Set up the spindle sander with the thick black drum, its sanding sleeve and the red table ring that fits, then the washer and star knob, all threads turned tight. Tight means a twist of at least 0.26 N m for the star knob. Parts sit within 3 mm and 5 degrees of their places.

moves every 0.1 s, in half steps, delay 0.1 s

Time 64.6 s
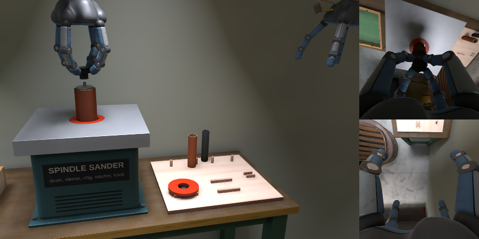C517 R622523493489599500550505586195t500390679i609500679m500609679r391500679e725466450 L436527449501600500528500596036t500528678i530500678m500473678r470500678e452477347

hold
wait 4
L504496500
hold
hold
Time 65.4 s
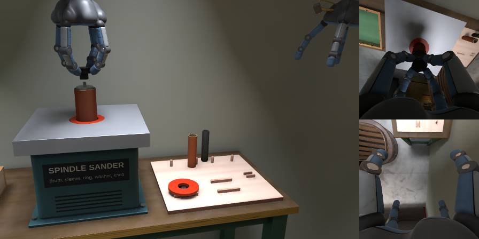C517 R622523493489599500550505586195t500390679i609500679m500609679r391500679e725466450 L436527449501600500529500596036t500528678i530500678m500473678r470500678e452477348

hold
L503504497
L504508495
L503510497
L503510497
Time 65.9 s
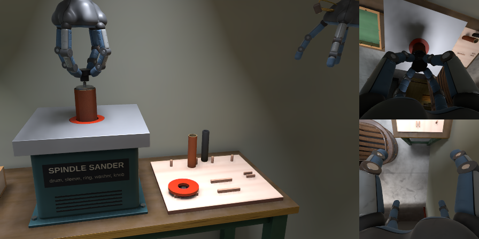C517 R622523493489599500550505586195t500390679i609500679m500609679r391500679e725466450 L437529449501600500529500596036t500528678i530500678m500473678r470500678e452478347

L503510497
L503506499
L503502497
hold
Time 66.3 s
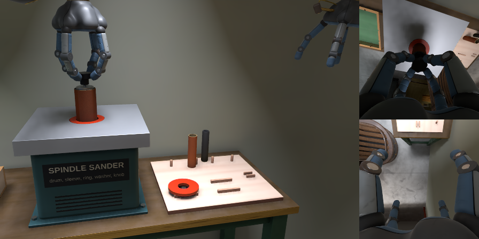C517 R622523493489599500550505586195t500390679i609500679m500609679r391500679e725466450 L436531449501600500529500596036t500528678i530500678m500473678r470500678e452480347

hold
hold
L503502497500540500500e497488503
L503502497502582501500
L503502497500596500500e494478504
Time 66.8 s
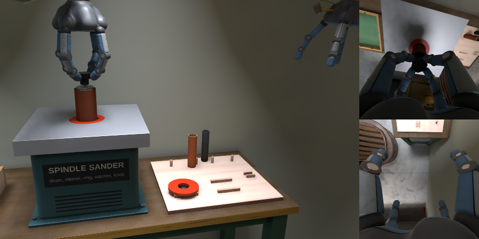C517 R622523493489599500550505586195t500390679i609500679m500609679r391500679e725466450 L436531449500600500540500592036t500528678i530500678m500473678r470500678e452478347

L503502497500596500500
L503502497500596500500e494478504
L505500498500598500500
L503500497501598498500e495480507
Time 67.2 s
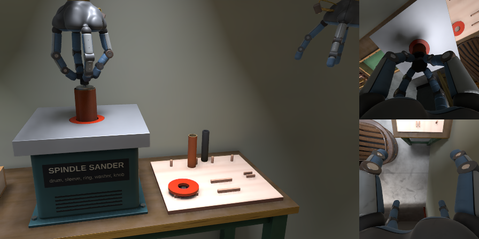C517 R622523493489599500550505586195t500390679i609500679m500609679r391500679e725466450 L436531449500600500591500542036t500528678i530500678m500473678r470500678e451474346

L503500497501596498500
L505500498500596500500t500487494m500521489r520499491e496480505
L505500498500596500500e493466506
L503500497500594500500
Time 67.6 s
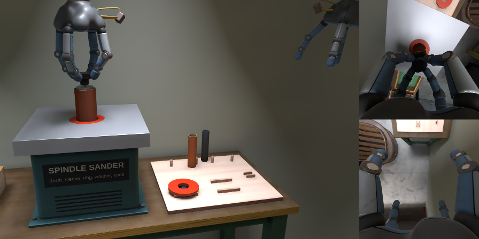C517 R622523493489599500550505586195t500390679i609500679m500609679r391500679e725466450 L436531449500600500595500469036t500528678i530500678m500473679r470500678e450469345

L503500497500592500500e497480507
L503500497500592500500
L503500497500592500500e499490508
L503500497500592500500e498486510
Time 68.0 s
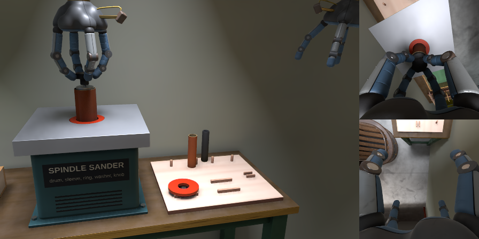C517 R622523493489599500550505586195t500390679i609500679m500609679r391500679e725466450 L437531449500600500552500415036t500528678i530500678m500473679r470500679e449464345

L503500497500592500500
L503500497500592500500e499490508
L503500497500594500500
L503500497500594500500e500490506
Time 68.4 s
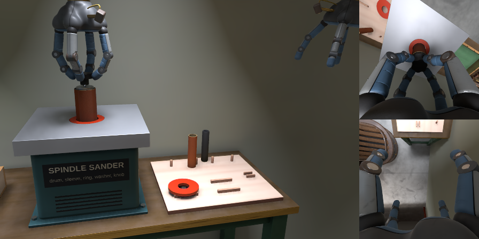C517 R622523493489599500550505586195t500390679i609500679m500609679r391500679e725466450 L437531449500600500476500403036t500528678i530500678m500473679r470500679e448461344

L503500497500592500500
L503500497500592500500e500490506
L503500497500592500500i480501491m501522489r521498491
L503500497500592500500
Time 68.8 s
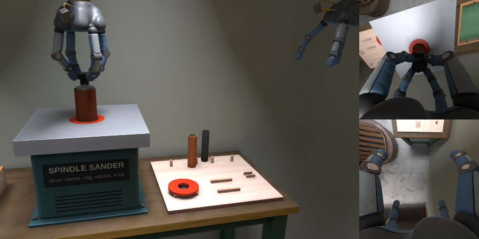C517 R622523493489599500550505586195t500390679i609500679m500609679r391500679e725466450 L437531449500600500418500443036t500528678i530500678m500473679r470500679e448458344

L503500499500592500500e500494511
L503500499500592500500
L503500497500592500500e500492511
L503500497500592500500
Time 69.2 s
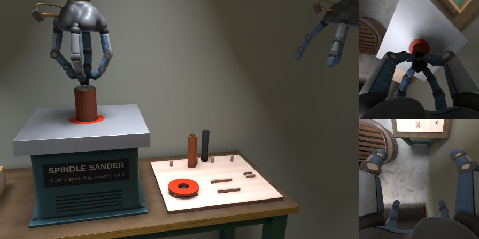C517 R622523493489599500550505586195t500390679i609500679m500609679r391500679e725466450 L437531449500600500400500501036t500528678i530500679m500473679r470500679e448457345

L503500499502592501500e500494506
L503500499502590501500
L503500499500590500500e501498509
L503500499500592500500
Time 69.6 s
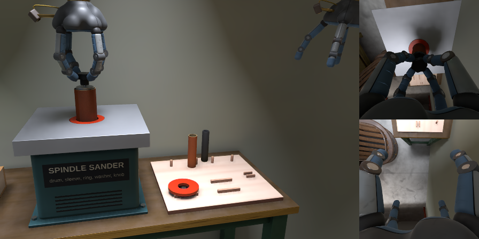C517 R622523493489599500550505586195t500390679i609500679m500609679r391500679e725466450 L437531449500600500430500572036t500528678i530500679m501473679r470500679e447455345

L503500499500580500500t500492496i486500494m500514493r514499494e500492511
L503500499500544500500t500498499i497500499m500504499r503500499
Lt500501500i501500500m500499500r499500500
L503500499502498501500t500502500i501500500m500499500r499500500
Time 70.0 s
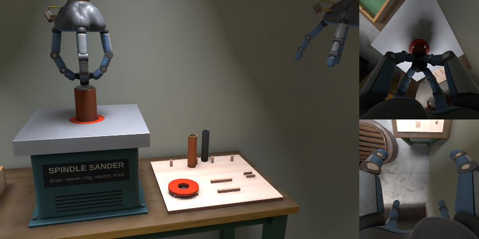C517 R622523493489599500550505586195t500390679i609500679m500609679r391500679e725466450 L437531449500600500469500595037t500529678i530500679m501472679r470500679e447454345

L503500499502484501500t500502500i502500500m500498500r498500500
L503500499500450500500t500502500i502500500m500498500r498500500
L503498499500418500500t500506500i506500499m500492499r494500499e502508507
L503496497500408500500i505500499m499491499
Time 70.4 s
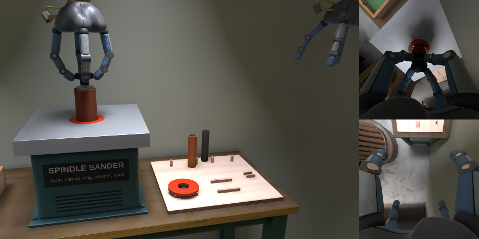C517 R622523493489599500550505586195t500390679i609500679m500609679r391500679e725466450 L437531449500600500454500589042t500531678i533500679m501470679r468500679e447455345

L503496497500408500500i503500500m499492499r496500500e502508507
L503498497500408500500t500502501m499497501
L503498499500408500500m500500501e501506513
L503498499500408500500m500502500
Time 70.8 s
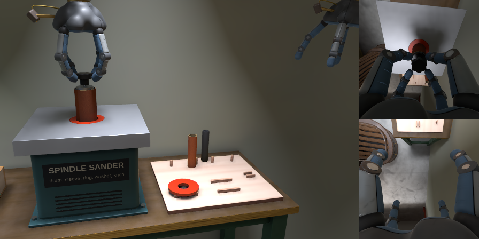C517 R622523493489599500550505586195t500390679i609500679m500609679r391500679e725466450 L437531449500600500407500537056t500537678i537500679m500461678r463500679e447456344

L503496499500408500500
L503498497500408500500m500501500e502508507
L501498496500408500500
L501496496498408499500e502508511
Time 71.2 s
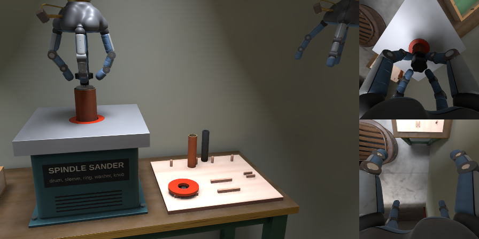C517 R622523493489599500550505586195t500390679i609500679m500609679r391500679e725466450 L437531449500600500406500467055t500537679i537500679m500463679r462500679e448458344

L503498497498408499500
L503498499500408500500e502510511
L503498499500408500500
L503496499500408500500e502510511
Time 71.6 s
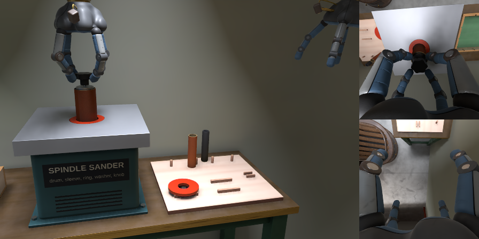C517 R622523493489599500550505586195t500390679i609500679m500609679r391500679e725466450 L437532449500600500450500413055t500537679i537500679m500463679r462500679e448460345

L503498497500408500500
L503498497500408500500e503514510
L503498497500408500500
L503496499500410500500e503510510
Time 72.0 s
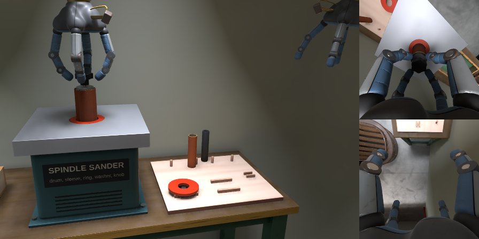C517 R622523493489599500550505586195t500390679i609500679m500609679r391500679e725466450 L437531449500600500528500404055t500537679i537500679m500463679r462500679e448464345

L503498499500410500500
L503498499500408500500e503512510
L503498497500408500500
L503496497500408500500e503514510
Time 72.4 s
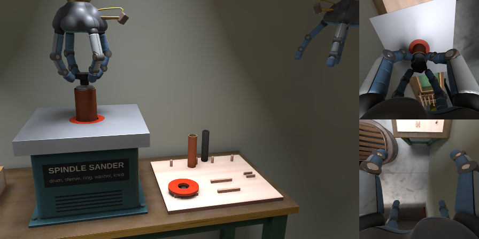C517 R622523493489599500550505586195t500390679i609500679m500609679r391500679e725466450 L437531449500600500579500438055t500537679i537500679m500463679r462500679e449465345

L503498497500408500500
L503498499500408500500e505516510
L503498499500408500500
L503496497500408500500e505516510
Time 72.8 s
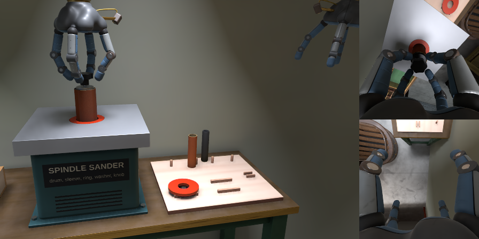C517 R622523493489599500550505586195t500390679i609500679m500609679r391500679e725466450 L437531449500600500600500505055t500537679i537500679m500463679r462500679e449469345

L503498497500408500500
L501498498500408500500e505516510
L503498499500408500500t500495500i496500500m500505500r505500500
L503496497499406502500i495500500
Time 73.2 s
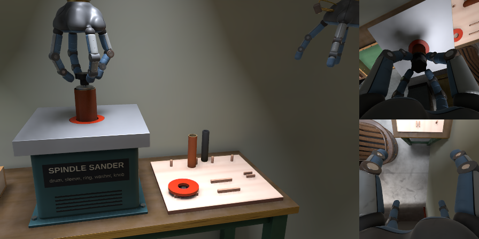C517 R622523493489599500550505586195t500390679i609500679m500609679r391500679e725466450 L437531449501600500572499569055t500537679i537500679m500463679r462500679e450473345

L503498497500414500500t500494500i495500500m500506500r505500500e505516515
L503498497500450500500t500495500i495500500m500506500r505500500
Lt500495500i495500500m500506500r505500500
Lt500500499i495500500m500501499r505500500
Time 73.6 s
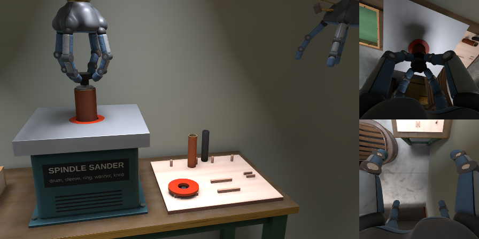C517 R622523493489599500550505586195t500390679i609500679m500609679r391500679e725466450 L437531449500600500522500597044t500531679i532500679m500468680r468500679e451476346

Lt500500499i499500500r506500500
L503498499500508500500r506500500
L503498499500544500500t500494498i494500497m499508497r505500497
L503498499500578500500t500489496i485500494m500516494r513500493e489454502
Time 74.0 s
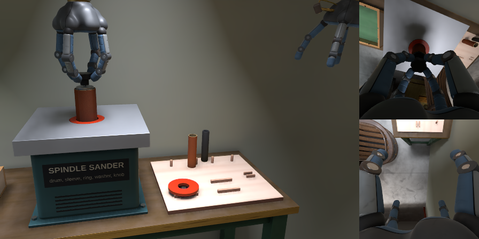C517 R622523493489599500550505586195t500390679i609500679m500609679r391500679e725466450 L437531449500600500524500597045t500532679i530500679m500468679r472500680e451476346

L501498498500590500500t500485493i478501489m500524489r520499488e484430498
L501496496502592501500t500486493i478501489e489446502
L503496497502594501500r520498489
L503496499500594500500m502522490
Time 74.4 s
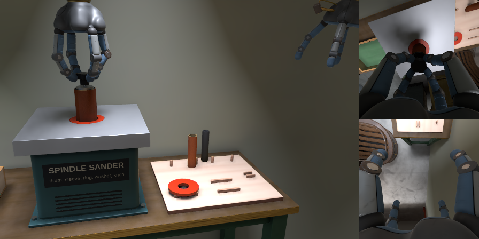C517 R622523493489599500550505586195t500390679i609500679m500609679r391500679e725466450 L437532449500600500583500555040t500529678i528499679m499470679r473502679e449465344

L503496499500594500500i479502490e498486510
L503496499500592500500r520497490
L503496499500592500500e499486508
L503496499501594498500
